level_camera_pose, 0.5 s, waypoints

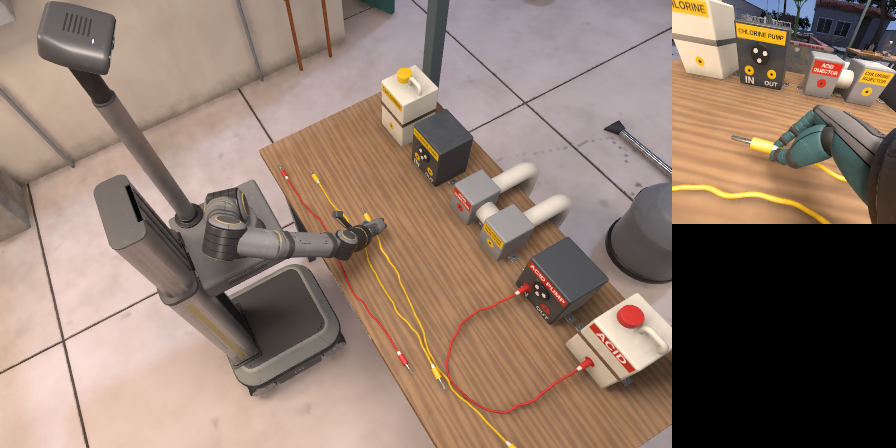R -12 1198 690, -15 81 57, 97 0 26, 0, tips 12 31 105, 14 47 106, 6 36 58. Base. Camera 2106, -8 86 50, 100 10 0
R497800422485581557597500526000t500500500i500500500m500500500 B500500500

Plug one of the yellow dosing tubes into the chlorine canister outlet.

R495796444509581558599500484000t502513496i503486495m500500497
